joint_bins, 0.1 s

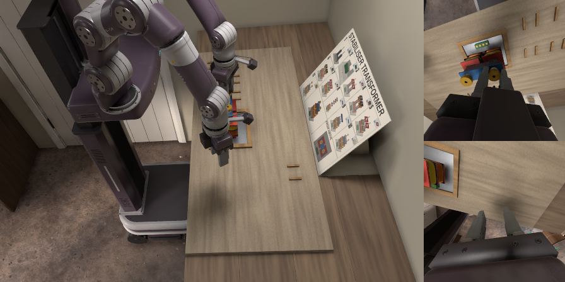R joints 28 12 36 102 0 30 125, 357 -351 170, -1 0 -100, 45 -89 -1, 40. L joints -40 26 31 82 0 40 -165, 385 -88 171, 0 0 -100, 44 90 0, 26. Torso joints 815. Base. Camera 411 -958 1007, -7 62 -78, 100 1 -9

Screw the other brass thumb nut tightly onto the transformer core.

128 128 128 128 128 128 128 108 128 128 128 128 128 128 128 1 128 128 128 128
